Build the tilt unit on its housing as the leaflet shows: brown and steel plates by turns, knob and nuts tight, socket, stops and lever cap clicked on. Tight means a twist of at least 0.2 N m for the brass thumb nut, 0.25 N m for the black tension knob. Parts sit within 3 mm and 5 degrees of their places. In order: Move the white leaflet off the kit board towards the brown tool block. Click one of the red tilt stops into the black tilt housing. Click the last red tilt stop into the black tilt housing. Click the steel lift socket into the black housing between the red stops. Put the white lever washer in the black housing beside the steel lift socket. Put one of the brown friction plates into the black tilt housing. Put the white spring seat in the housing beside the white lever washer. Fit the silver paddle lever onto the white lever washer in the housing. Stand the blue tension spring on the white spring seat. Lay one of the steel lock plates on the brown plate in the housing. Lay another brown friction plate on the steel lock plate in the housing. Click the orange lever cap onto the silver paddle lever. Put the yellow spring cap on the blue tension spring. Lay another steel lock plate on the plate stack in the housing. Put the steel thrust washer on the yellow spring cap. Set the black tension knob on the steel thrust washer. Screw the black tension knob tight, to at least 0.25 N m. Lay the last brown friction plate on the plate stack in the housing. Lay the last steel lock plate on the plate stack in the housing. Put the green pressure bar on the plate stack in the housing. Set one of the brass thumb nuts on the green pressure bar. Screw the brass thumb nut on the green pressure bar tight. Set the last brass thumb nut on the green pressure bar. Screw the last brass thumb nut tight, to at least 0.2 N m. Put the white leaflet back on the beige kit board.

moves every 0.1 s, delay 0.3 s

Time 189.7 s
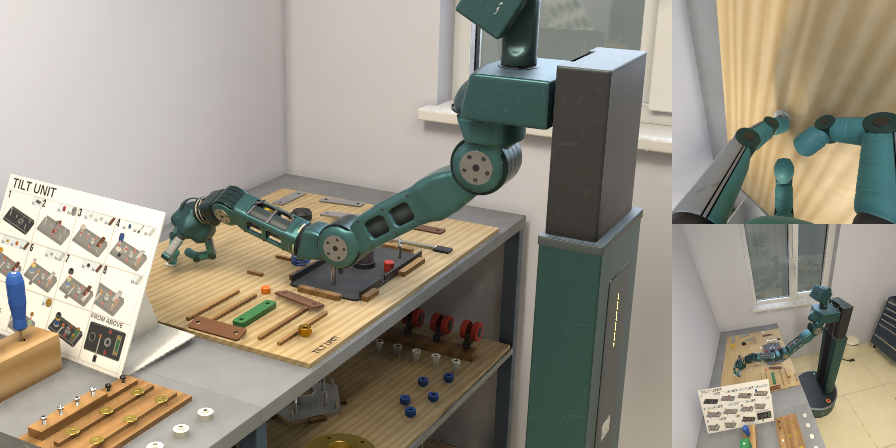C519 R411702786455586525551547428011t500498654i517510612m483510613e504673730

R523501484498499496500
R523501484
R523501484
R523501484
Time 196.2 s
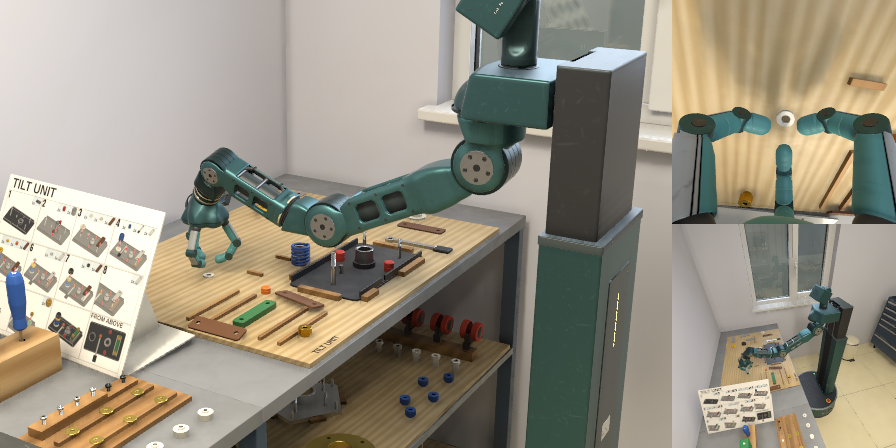C519 R429702773500600500561500421031t500476637i521512636m479512636e497662731

R500505500
hold
hold
hold
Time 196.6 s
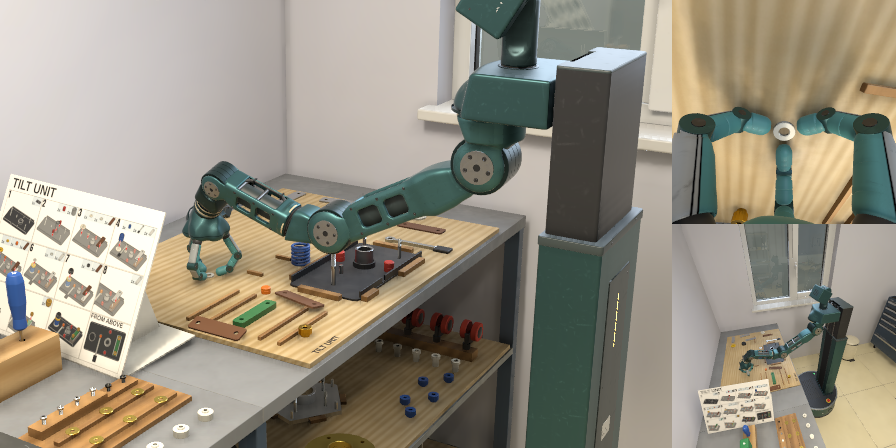C519 R430707773500600500561500421031t500476637i521512636m479512636e498664731

Rt500505500i496498500m504498500
hold
Rt500504500i496498500m504498500
Rt500504500i496498500m504498500
Ri496498500m504498500
Rt500504500i496498500m504497500
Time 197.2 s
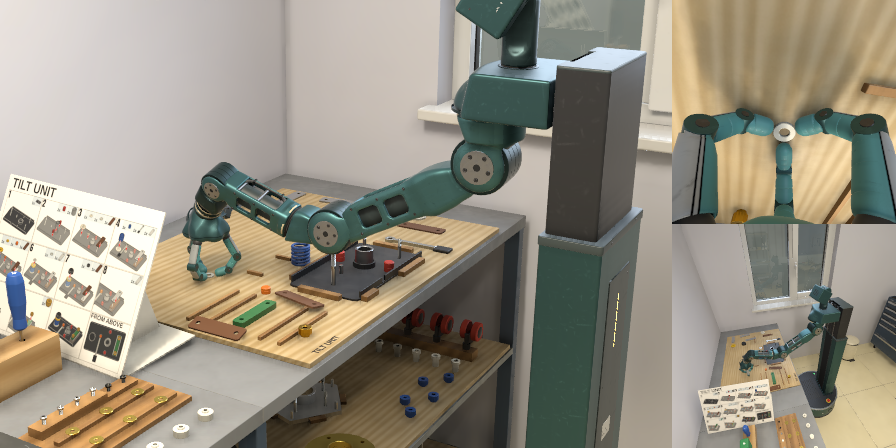C519 R430707773500600500561500421023t500480637i518510636m482510636e498664731

Rt500500499i499499499m502499499
Rt500502497i496498496m504498496
Ri495497496m505497496
hold
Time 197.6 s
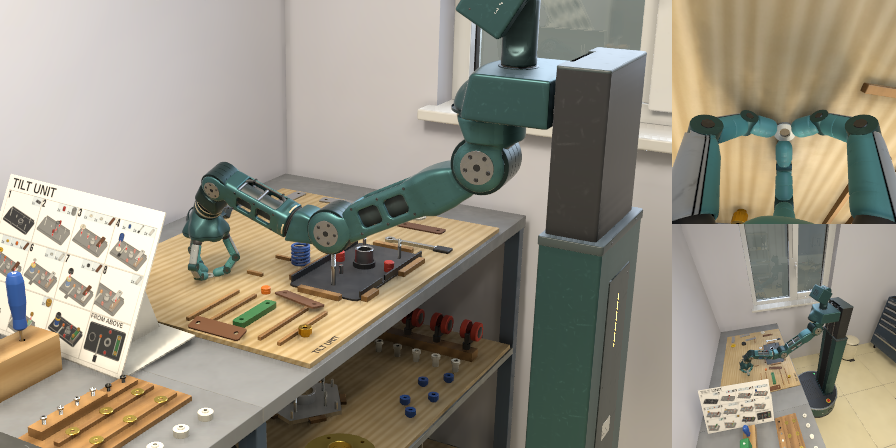C519 R430707773500600500561500421018t500483637i515509637m485509637e498664731

hold
R500498500
R500492500e501492500
R500482501e500483500
R500475500e500478500
R501475500e500478500
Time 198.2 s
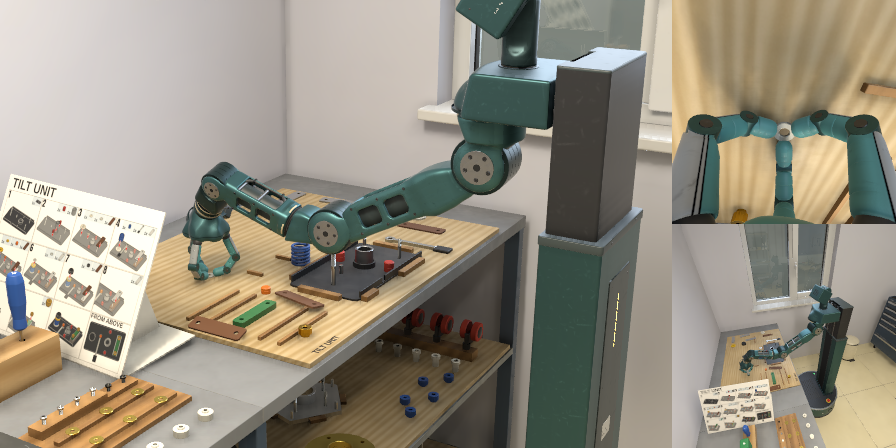C519 R430706773500600500561500421018t500483636i515509636m485509636e498663731

R500477500e500478500
R500481500e500479500
R500487500e501482500
hold
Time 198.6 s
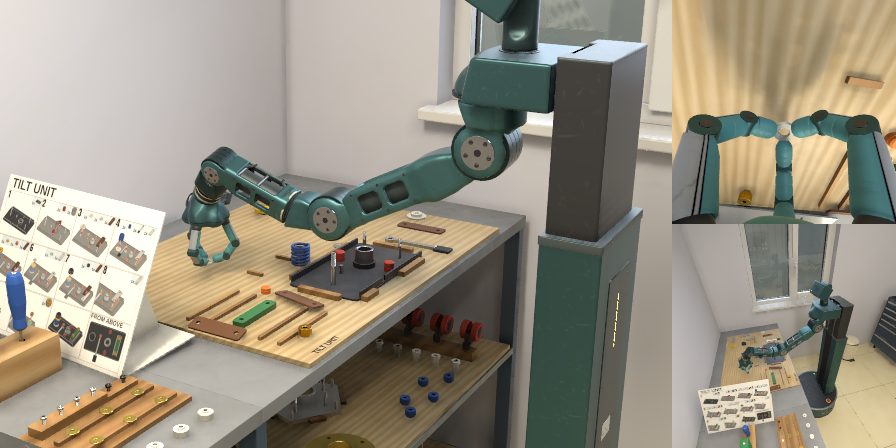C519 R430696773500600500561500421018t500483636i515509636m485509636e498653731

hold
hold
hold
hold
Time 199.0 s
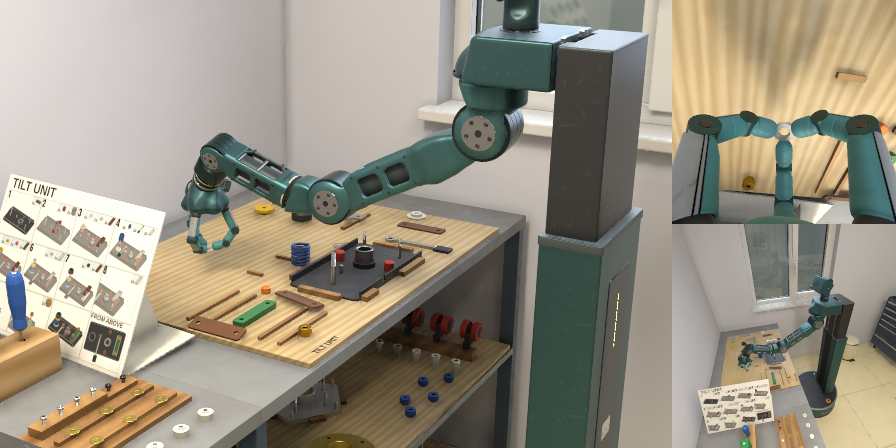C519 R430692773500600500561500421018t500483636i515509636m485509636e498649731

R512494503500502500500
R526489506500503500500
R540489509500505500500
R548492510500507500500
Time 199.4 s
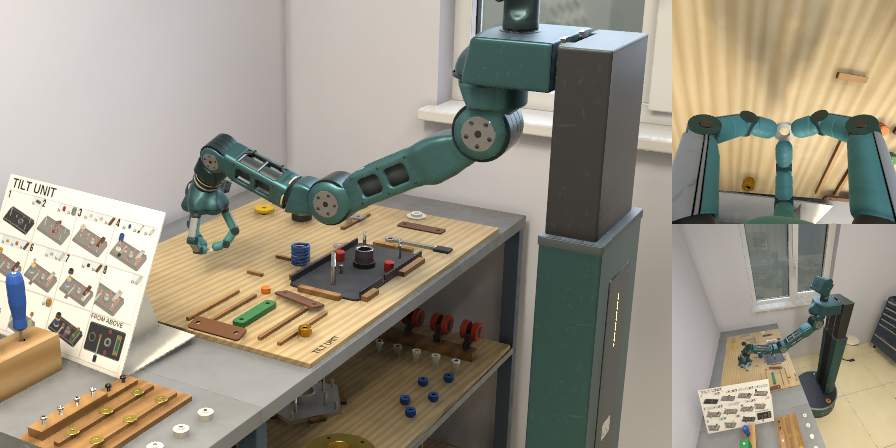C519 R430692773500600500561500421018t500483636i515509636m485509636e499650731

R553496509500508500500
R555498507499508499500
R557500505499508499500
R557501503499509499500t500502500i494496496m505497496
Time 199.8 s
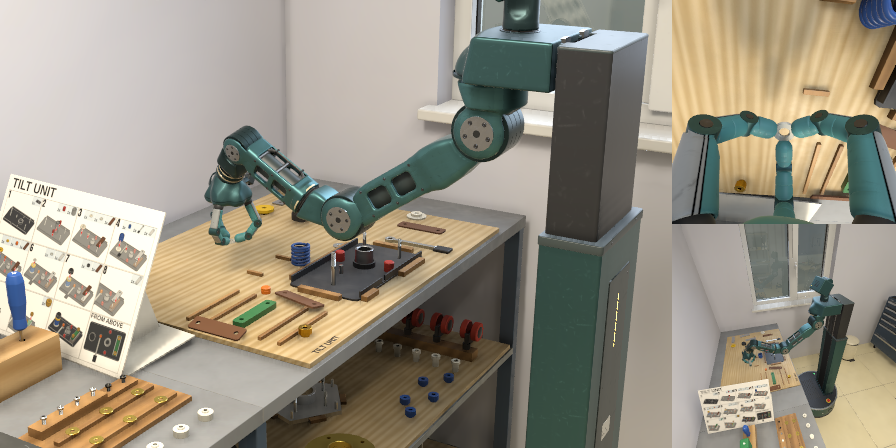C519 R447688777499600501554501416018t500483636i515509636m485509636e509662732

R557503500500509499500
R556505497500508499500i494496496
R556508493499508499500i495497496
R554511492499509499500t500502498m505497497
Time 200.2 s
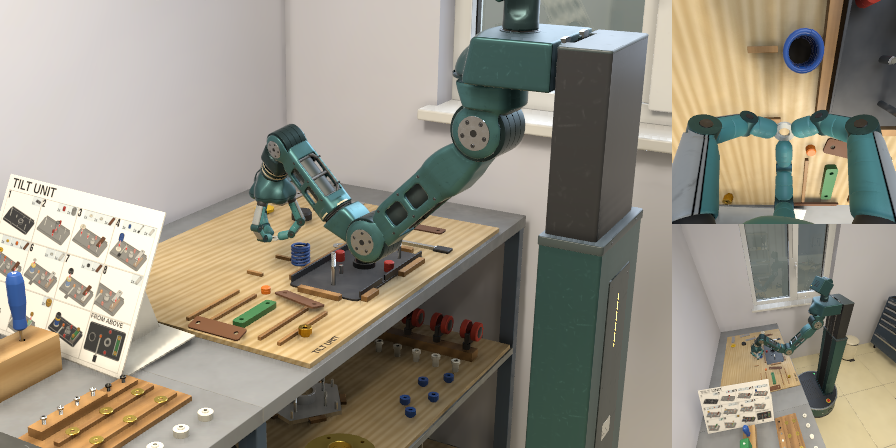C519 R470687778499600501543501410018t500483636i515509636m485508636e522672731

R544517492499508499500t500503498
R532520493500505499500
R517514496500502499500
R505505499500501499500
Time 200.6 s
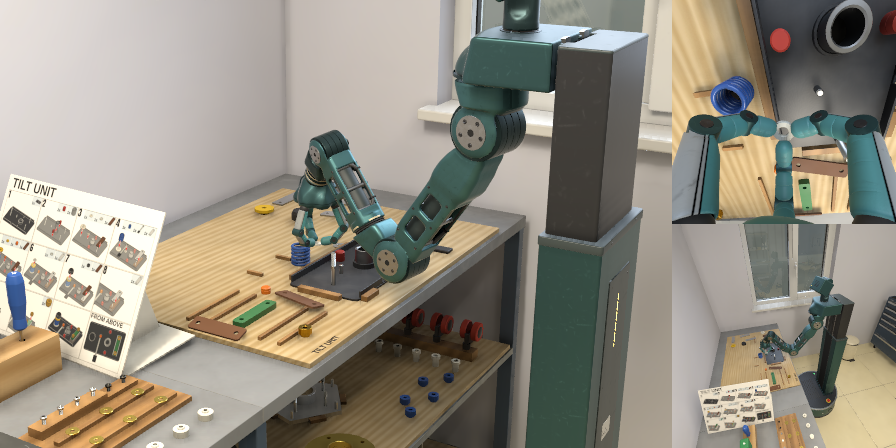C519 R493691776499600501532501405018t500482637i515509636m486508636e535681726

R500501500
hold
R501501500
R503506499500500499500
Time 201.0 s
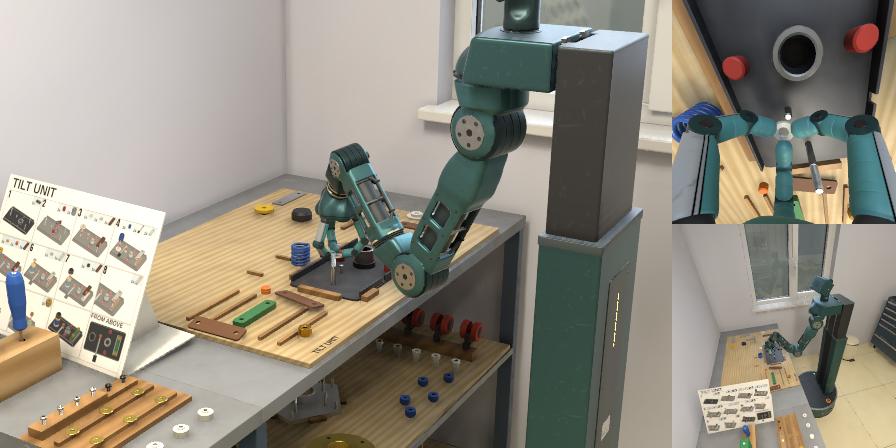C519 R499696774499600501529501404018t500482637i515509636m486508636e539684724

R506512499
R504512499
R502509500
R500506500t500503498i496496497m504497498
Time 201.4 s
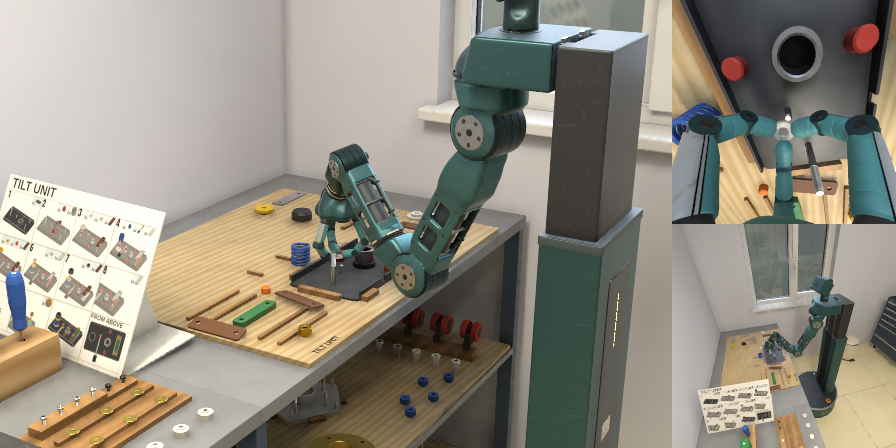C519 R500698774500600500529500404018t500482637i515509636m486508636e541685722

R500505500
R500504499i496496497
Ri496496497
R499501499i496496497
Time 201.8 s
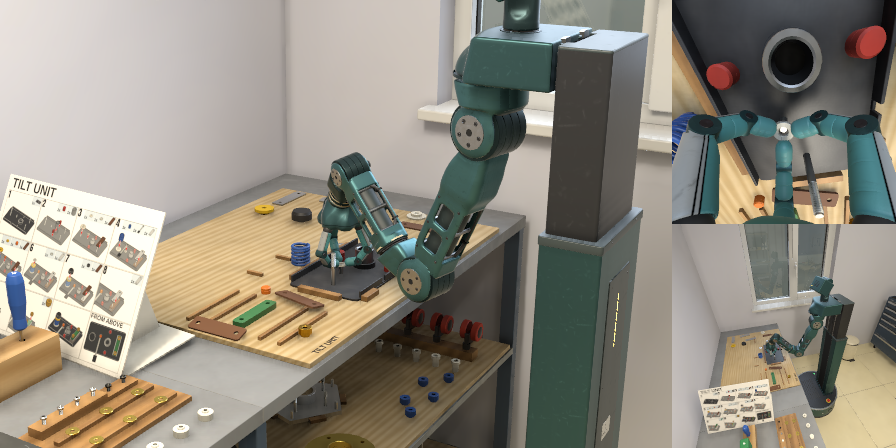C519 R501701774500600501529500404018t500482637i515509636m486508636e542685721

Ri496496497
R499501499i496496497
R499507499i496496497
R499512499t500503497i496496497
R499510499i496496497m503497497
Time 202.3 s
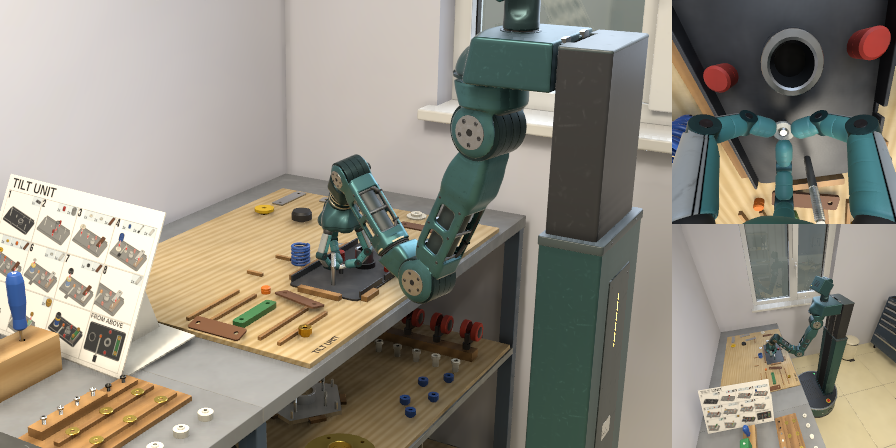C519 R501702774500600501529500404018t500482637i515509636m486508636e542686721

Ri496496497m503497497
Ri496496497m503497497
Ri496496497m503497497
Rt500503498i497497498m502498498
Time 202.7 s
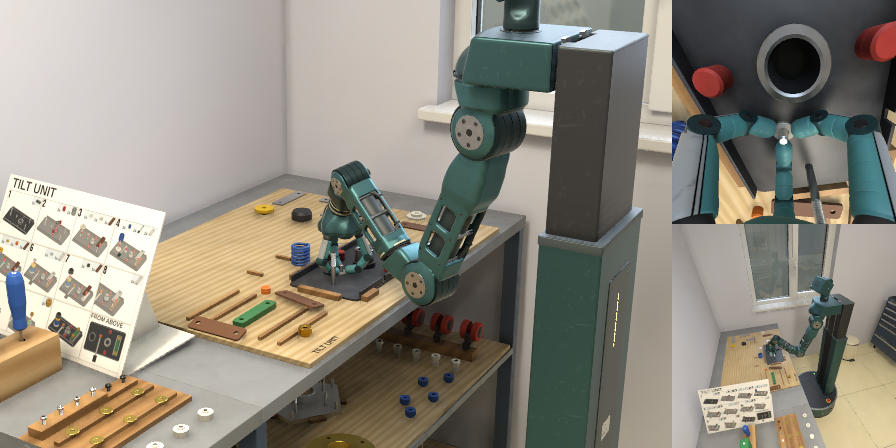C519 R501705774500600500529500404018t500482636i515509636m486508636e544686719

Rt500501500i499499500m501499500
Rt500499500i501500500m499500500
Rt500498500i501501500m499501500
Rt500497500i502501500m498501500
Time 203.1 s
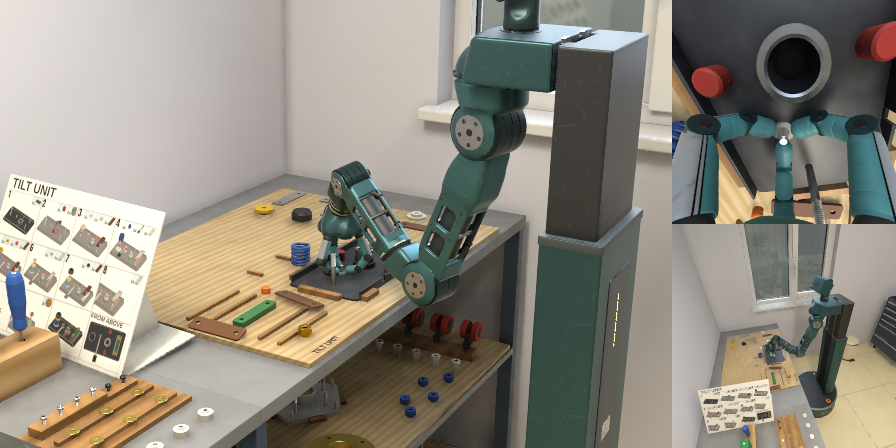C519 R501705774500600501529500404018t500482636i515509636m486508636e544686719

Rt500497500i503502500m497502500
Rt500497500i504502500m495503500
hold
hold
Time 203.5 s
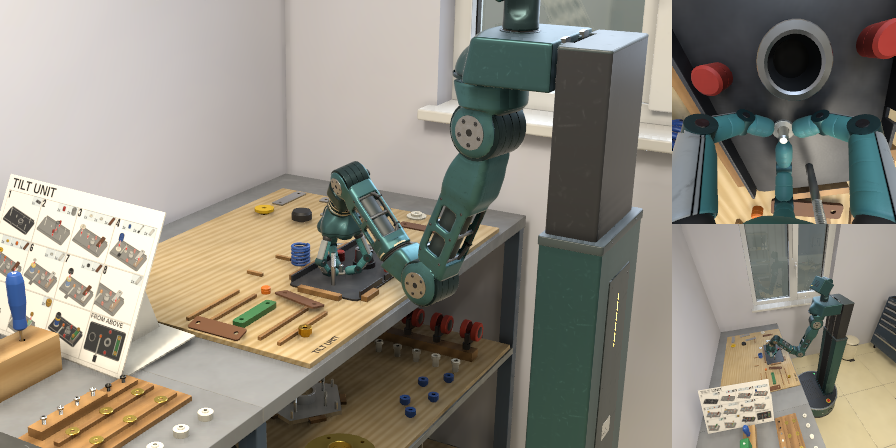C519 R501705774500600500529500404023t500479636i517510636m484509636e544686719

Rm499501501
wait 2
R500488500t500495500i505503500m495503500
R498477500t500491501i508504501m493504500
R484472502501497500500
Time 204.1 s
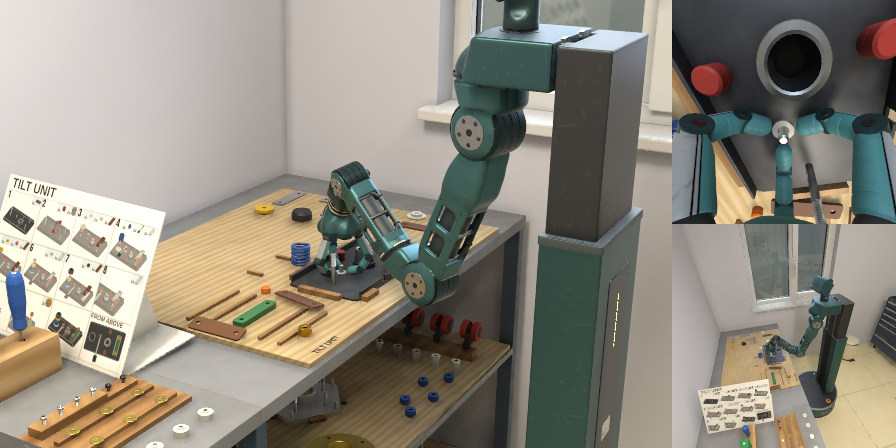C519 R501705774500600500529500404029t500477636i520511636m480512637e544686719

R469475501502494499500t500496500i504502500
R457480497503492499500
R450486491503490499500
R448491486504490500500
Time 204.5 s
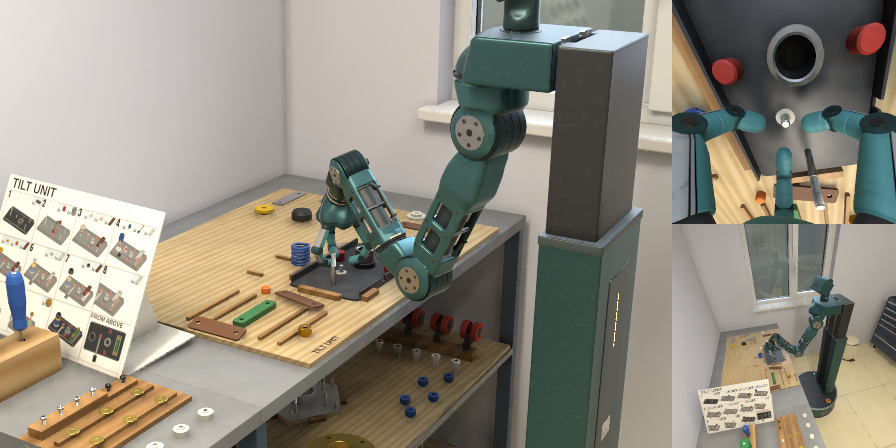C519 R495695774501600502533502406046t500468637i527516637m473515637e536683724

R450493481504490500500
R452495477504489500500
R453495473504489501500
R456497469504489501500
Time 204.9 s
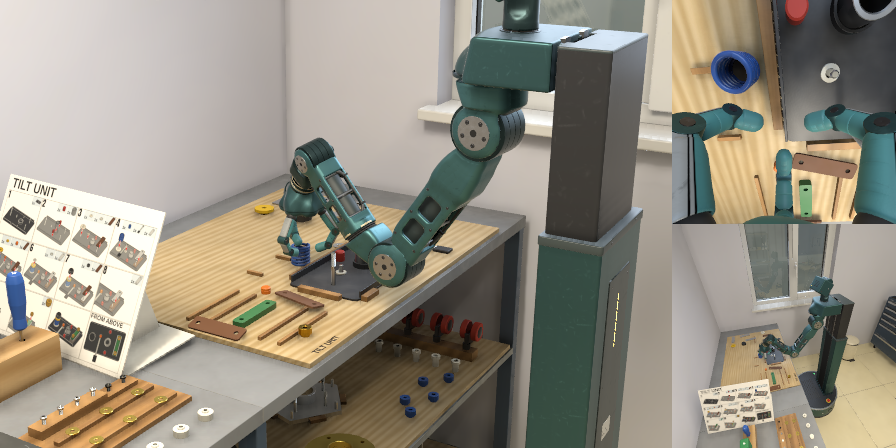C519 R476691770501600507544505410047t500468636i527516636m473516637e524677723

R458498465504490501500
R461498462504490501500
R465499459504489502500
R468500457504489502500
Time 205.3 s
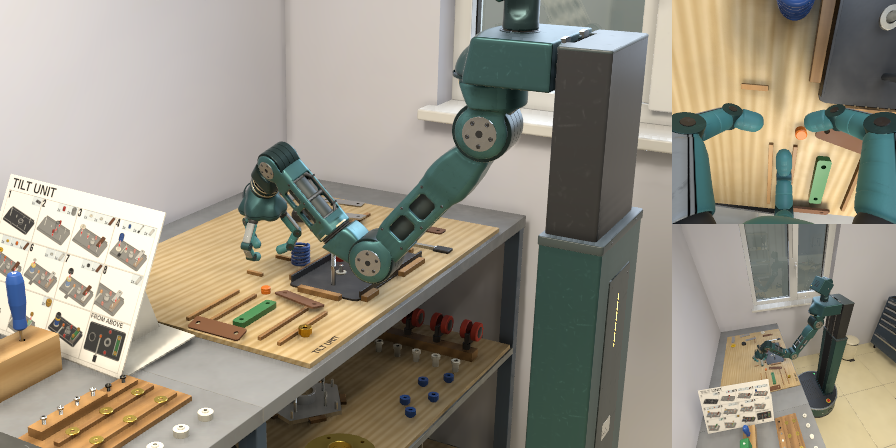C519 R454689756500599513559511420047t500468636i527516636m473516637e515673717

R472501454503489502500
R475501452503489502500
R479502450503490502500
R484503449503490502500
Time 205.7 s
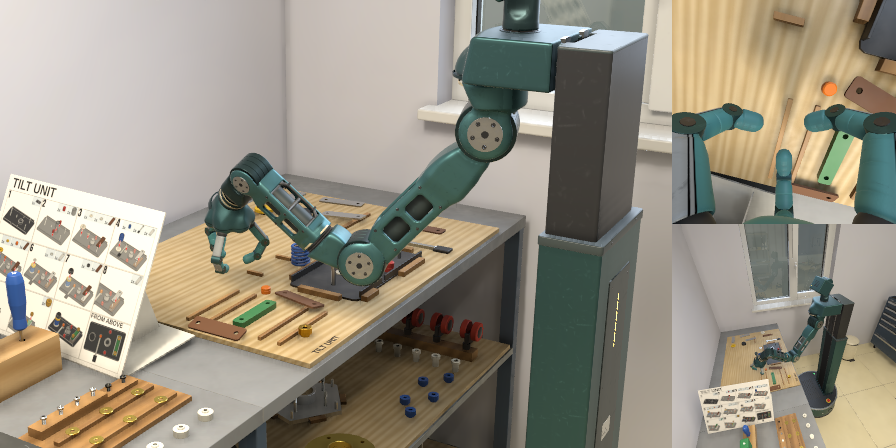C519 R440689738495598519571516431047t500468636i527516636m473516637e510671707

R489506449503490502500
R494509456503491502500
R499510466502493501500
R501507481501496501500
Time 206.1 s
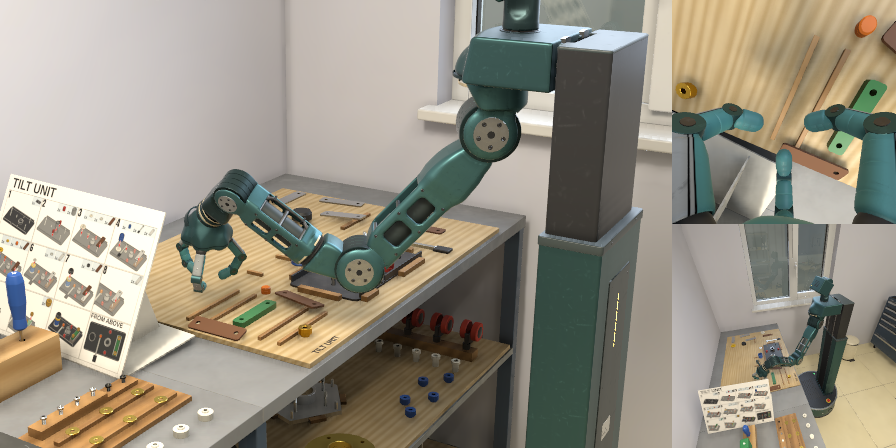C519 R433691717490597522580521444047t500468636i527516636m473516637e510672696

hold
hold
hold
R501500500
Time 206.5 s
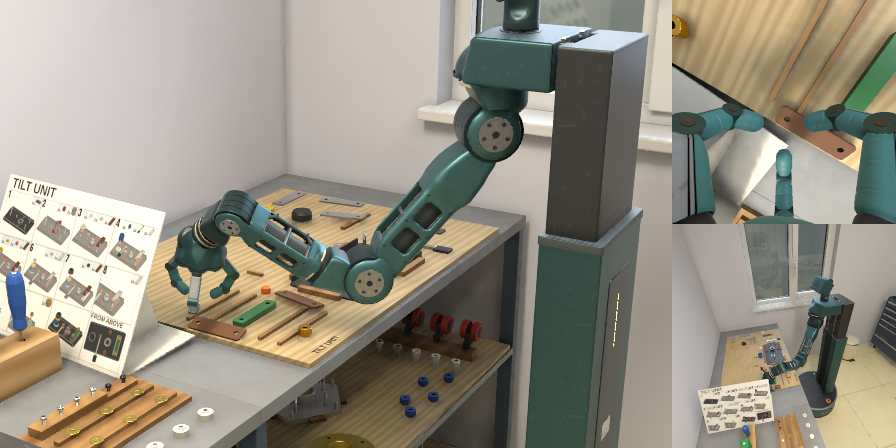C519 R433693708487596524583524449047t500468636i527516636m473516637e513673692

R501502500500500499500
R500510500501499495500
R499518500501498492500
R498522501501498491500
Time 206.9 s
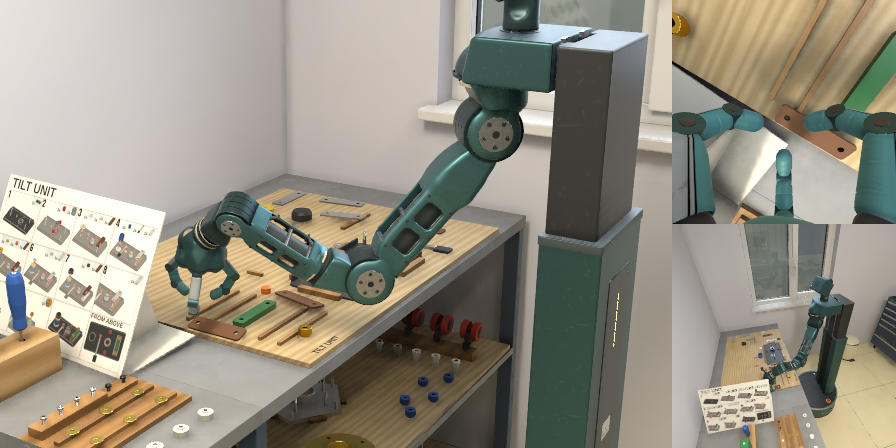C519 R433693708487596524583524449047t500468636i527516636m473516637e513674692

R499521501501498493500
R500516500
R501511500
R500505500
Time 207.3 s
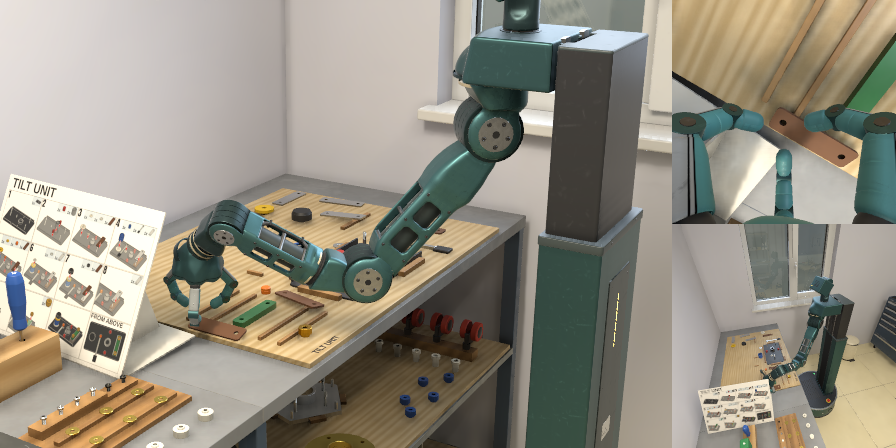C519 R433702708498597525586514452047t500468636i527516636m473516637e511672692

hold
hold
Rt500505500i496498500m504498500
Rt500510500
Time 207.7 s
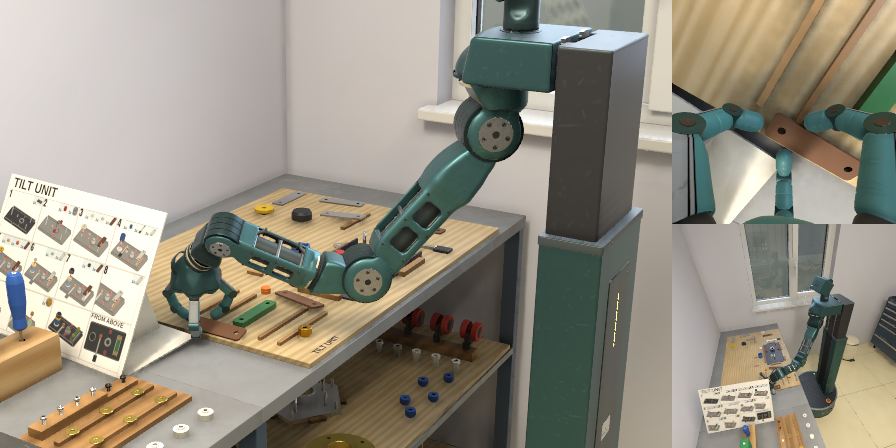C519 R433705708498597525587514452047t500468636i527516636m473516636e511672692

Rt500506500i496498500m504497500
Rt500504500i496498500m504497500
Rt500502500i496498500m504498500
Rt500500499i497498498m503498498
Rt500504496i491495494m510495493
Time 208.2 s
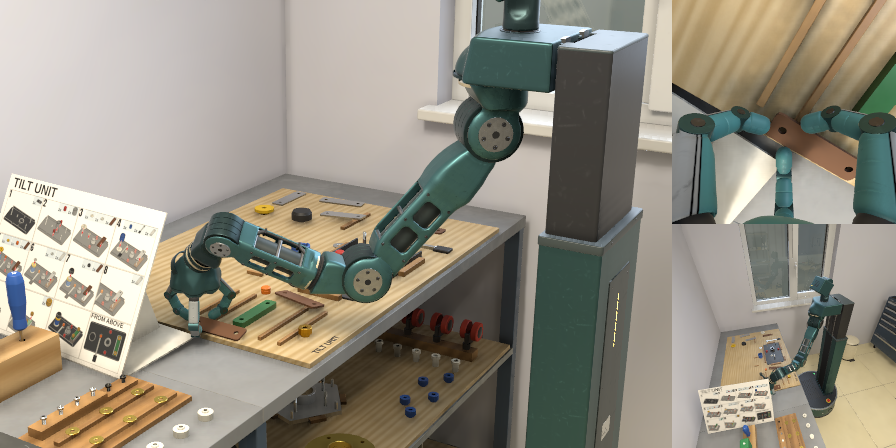C519 R433705708498597525587514452036t500476636i524514636m477514637e511672692

R500501500t500508494i485491490m516491489
Rt500509495i484491490m517490488
Rt500505498
Rt500501500i486492491m516491488
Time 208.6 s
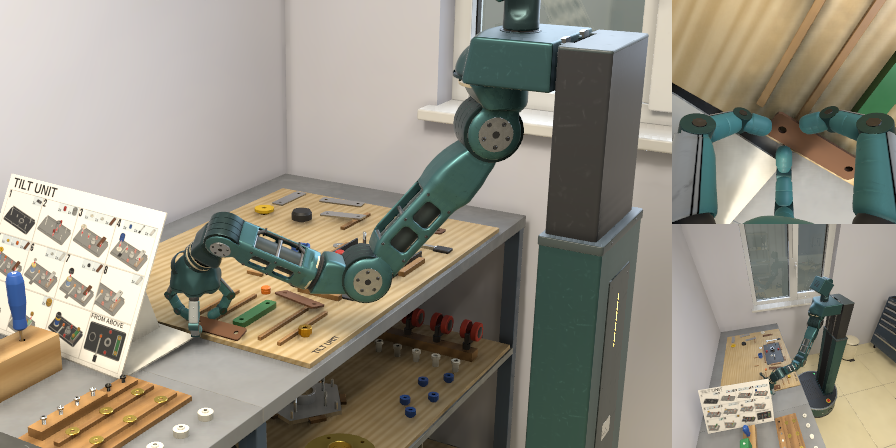C519 R433705708498597525587514452031t500481633i522513635m477513637e511672692

Rt500498502i487492493m515491490
Rt500497502i488493494m514492491
Rt500497502i490494495m512493492
Rt500497501i491495496m511493493
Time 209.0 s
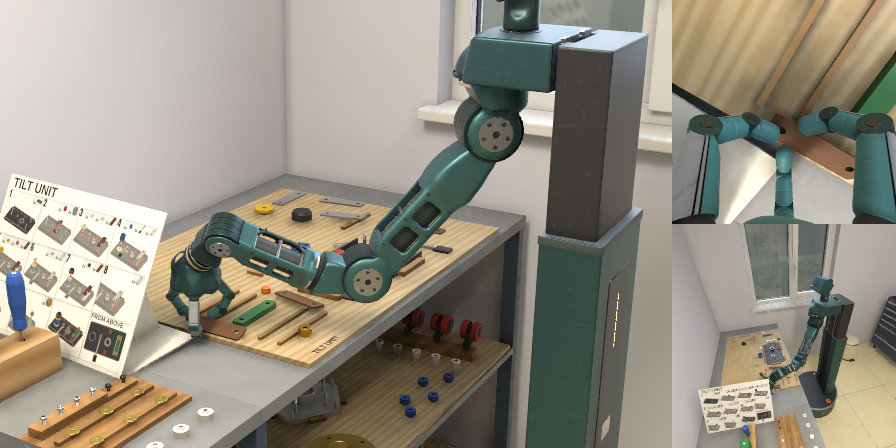C519 R433705708498597525587514452028t500485631i522513635m477513637e511672692

Rm511494493
Ri492495496
R500495500i491495496
R500486500i491495495m512493493
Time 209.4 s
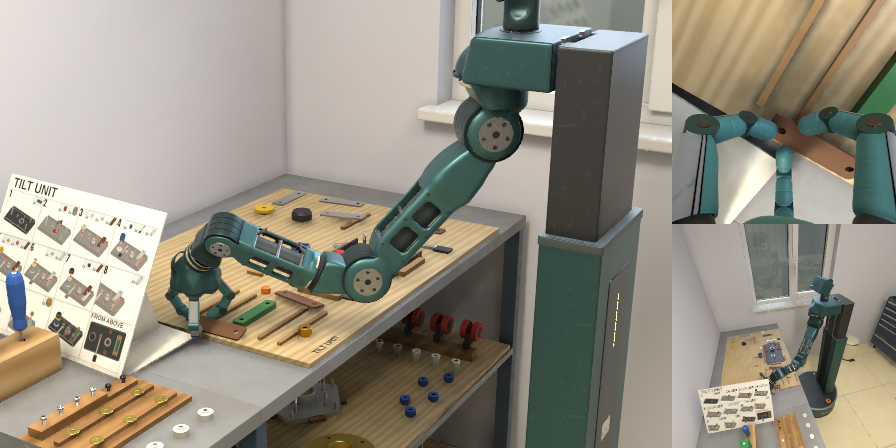C519 R433705708498597525587514452031t500481633i522513635m477513637e511672692

R499478501501498501500t500501500i490494495m512493492
R497475501500493504500
R492474508499494510500
R484475520498502518500
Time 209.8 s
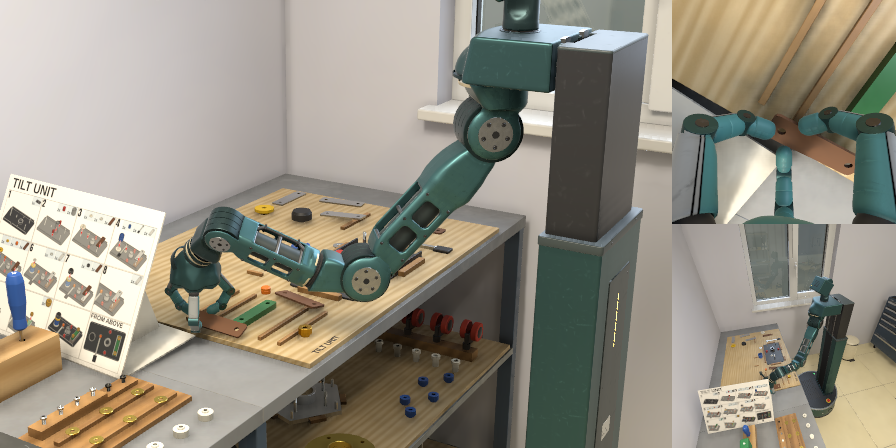C519 R433700708497597526587515453031t500481633i522513635m477513637e510672692

R480479529496513521500
R482485532495521520500
R485490532493526517500t500499500
R488494531492529515500i491495495
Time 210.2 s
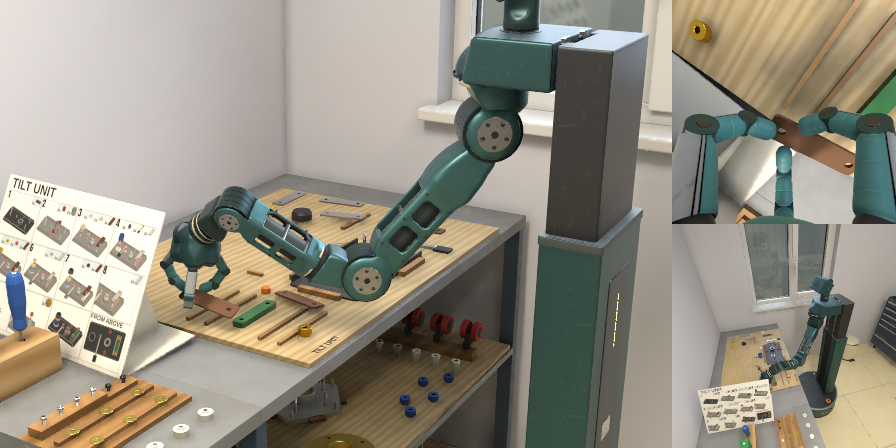C519 R426690715477594523581532450030t500482633i522513635m477514637e511673696

R491495530492530513500
R493496529492530512500
R494496529491529512500t500501500i490494495
R495497529490529512500
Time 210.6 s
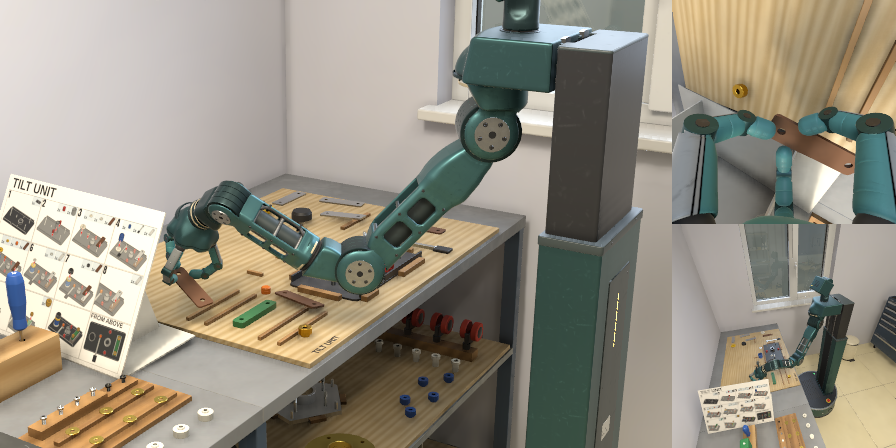C519 R421686728466591525546539420031t500481633i522513635m477514637e508670699

R497498528490530512500
R498498528490530511500
R499497528490529511500
R499497527490529511500
